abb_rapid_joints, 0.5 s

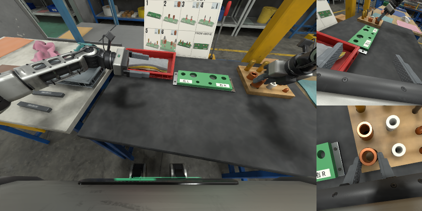R joints 95 85 -101 104 -106 61 34, 470 -458 883, 46 -8 -88, -17 -98 0, 35. L joints 68 46 -78 87 -27 46 -86, 503 51 938, 7 -98 -21, -100 -7 0, 110. Torso joints 341. Base. Head 0 55. Camera 112 0 1203, 57 0 -82, 0 -100 0
T_ROB_R: MoveAbsJ [95.2,84.8,-100.6,104.1,-106.0,60.6,34.0], vmax, fine, tool0;
T_ROB_R: g_MoveTo 35.5;
T_ROB_L: MoveAbsJ [67.7,45.9,-78.3,86.6,-26.7,45.8,-85.9], vmax, fine, tool0;
T_ROB_L: g_MoveTo 110.0;
Set_torso [340.7];
Set_base [0.0,0.0,0.0];
Set_head [0.1,54.9];

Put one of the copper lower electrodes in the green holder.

T_ROB_R: MoveAbsJ [101.7,78.6,-104.5,107.8,-107.7,64.9,43.8], vmax, fine, tool0;
T_ROB_R: g_MoveTo 27.0;
T_ROB_L: MoveAbsJ [67.6,45.9,-78.3,86.6,-26.7,45.8,-86.1], vmax, fine, tool0;
Set_torso [341.8];
